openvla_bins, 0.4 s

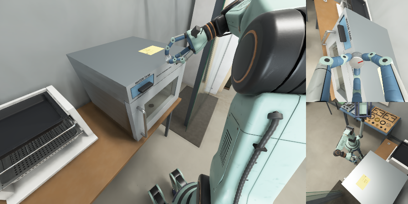R 76 -198 467, -82 40 42, -19 -87 45, 29, tips 0 -23 145, 19 11 145, -20 12 145. Base. Head -32 44. Camera 672, 0 -72 -70

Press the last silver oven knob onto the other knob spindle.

189 120 166 157 122 174 26 128 123 133 135 132 136 121 132 136 128 128 128 128 128
